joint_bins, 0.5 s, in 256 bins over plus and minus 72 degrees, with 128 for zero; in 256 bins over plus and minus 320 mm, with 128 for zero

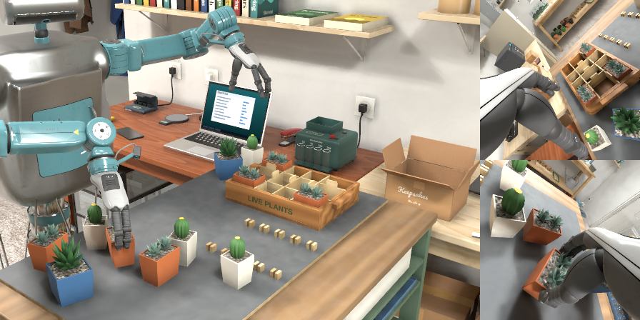R joints 94 36 -96 101 49 -88 101, 563 -195 81, 0 1 -100, 85 -52 0, 67, tips 15 6 124, 21 88 125, 4 89 125. L joints 93 82 -60 114 80 -82 32, 469 400 264, 0 0 -100, -100 0 0, 96, tips 15 12 123, 21 -106 124, 4 -106 125. Torso joints 297. Base. Camera 1430 -915 695, -56 74 -37, 80 60 1

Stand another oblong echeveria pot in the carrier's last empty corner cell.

141 126 138 118 141 121 111 139 128 128 128 128 128 128 128 128 128 128 128 128 128 128 128 128 255 128 128 128 128 128 128 128 128 128 128 128 128 128
